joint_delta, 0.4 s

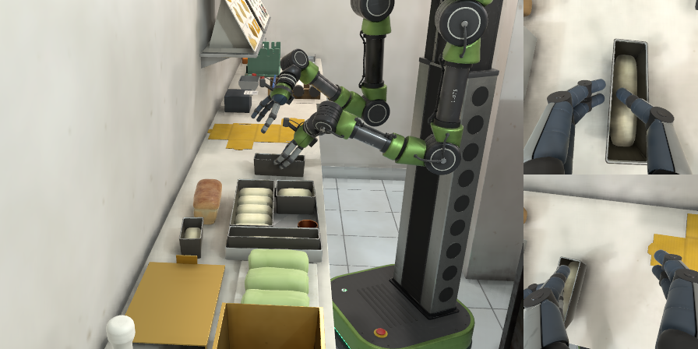R joints 11 -11 139 41 -93 91, 472 -224 138, 56 -10 -82, -17 -99 0, 119, tips 0 -69 146, 12 68 147, -12 68 147. L joints -30 -6 117 39 -75 81, 460 -73 55, 56 -28 -78, -45 -89 0, 15, tips 0 17 146, 12 -16 146, -12 -16 146. Torso joints 594. Base. Camera 1093 1422 726, -32 -85 -41, -94 35 1

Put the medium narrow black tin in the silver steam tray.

Ri500500500m500500500 L500500499501501498490t500495500i500505500m500505500 B500500500
